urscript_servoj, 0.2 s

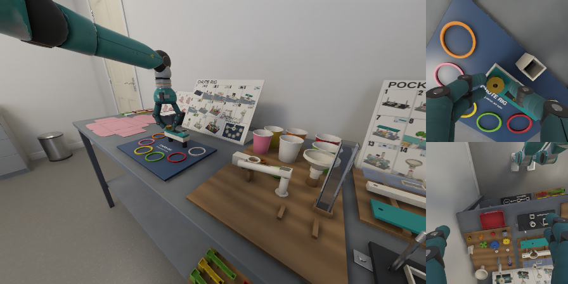R joints 99 103 -54 124 124 -106 -39, 285 -332 370, 0 0 -100, 0 100 0, 126, tips 0 -75 146, 12 74 147, -12 74 147. L joints 56 82 -55 58 -85 80 -58, 447 622 91, 0 0 -100, 69 -72 0, 29, tips 0 24 146, 12 -22 147, -12 -23 147. Torso joints 481. Base. Head 46 24. Camera 173 66 270, 64 66 -41, 72 -70 0
servoj([1.7258, 1.8059, -0.9501, 2.1703, 2.1716, -1.8579, -0.6779]) # right
rq_move(0) # right
set_thumb([0.000, -0.075, 0.146]) # right
set_index([0.012, 0.074, 0.147]) # right
set_middle([-0.012, 0.074, 0.147]) # right
servoj([0.9732, 1.4395, -0.9638, 1.0157, -1.4755, 1.3983, -1.0173]) # left
rq_move(195) # left
set_thumb([0.000, 0.024, 0.146]) # left
set_index([0.012, -0.022, 0.147]) # left
set_middle([-0.012, -0.023, 0.147]) # left
set_torso([0.481])
set_base([0.000, 0.000, 0.0000])
set_head([0.8002, 0.4193])

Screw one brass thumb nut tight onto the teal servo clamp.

servoj([0.9792, 1.4363, -0.9697, 1.0079, -1.4755, 1.3989, -0.5411]) # left
rq_move(196) # left
set_thumb([0.000, 0.025, 0.146]) # left
set_middle([-0.012, -0.022, 0.147]) # left
set_base([0.000, 0.000, 0.0001])
